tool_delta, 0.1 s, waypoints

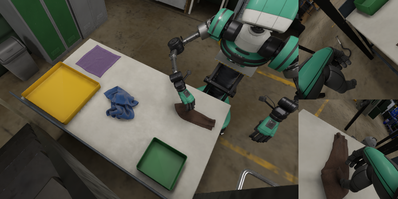R 255 959 523, 4 100 -6, 69 -7 -72, 39, tips 15 19 124, 21 74 125, 4 74 125, -13 74 122, -27 76 109. L 589 894 312, 0 100 2, 62 -2 78, 41, tips 15 -19 124, 21 -75 125, 4 -74 125, -13 -75 122, -28 -77 109. Base. Camera 1044, 1 86 50, 100 -1 0

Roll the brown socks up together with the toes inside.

R515475493488493545501t500500500i500500500m500500500l500499500 L501500500501499499499t500500500i500500500m500500500r500500500l500500500 B500500500
